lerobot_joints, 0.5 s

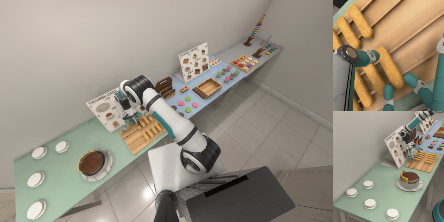R joints -30 64 74 7 74 9, 484 276 54, -51 -16 -85, 81 25 -53, 56, tips 0 -36 147, 112 -36 130, 21 29 147, -21 29 147, -112 -37 129. Torso joints 756. Base. Camera 9 167 888, 51 -17 -84, -31 -95 0
{"j1.pos": -29.8, "j2.pos": 63.8, "j3.pos": 74.2, "j4.pos": 6.7, "j5.pos": 73.6, "j6.pos": 8.5, "grip.pos": 35, "thumb_x.pos": 0.0, "thumb_y.pos": -35.9, "thumb_z.pos": 146.6, "index_x.pos": 112.0, "index_y.pos": -36.3, "index_z.pos": 130.0, "middle_x.pos": 20.9, "middle_y.pos": 29.3, "middle_z.pos": 146.7, "ring_x.pos": -21.3, "ring_y.pos": 29.1, "ring_z.pos": 146.7, "little_x.pos": -112.3, "little_y.pos": -36.6, "little_z.pos": 129.4, "t1.pos": 755.5, "forward.pos": 0.0, "left.pos": 0.0, "turn_left.pos": 0.0}

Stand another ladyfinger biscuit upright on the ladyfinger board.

{"j1.pos": -30.1, "j2.pos": 65.2, "j3.pos": 73.4, "j4.pos": 6.9, "j5.pos": 72.9, "j6.pos": 8.6, "grip.pos": 35, "thumb_x.pos": 0.0, "thumb_y.pos": -35.8, "thumb_z.pos": 146.6, "index_x.pos": 113.8, "index_y.pos": -36.9, "index_z.pos": 128.2, "middle_x.pos": 20.3, "middle_y.pos": 28.8, "middle_z.pos": 146.7, "ring_x.pos": -21.0, "ring_y.pos": 28.4, "ring_z.pos": 146.7, "little_x.pos": -112.5, "little_y.pos": -36.2, "little_z.pos": 129.2, "t1.pos": 755.6, "forward.pos": 0.0, "left.pos": 0.0, "turn_left.pos": 0.0}
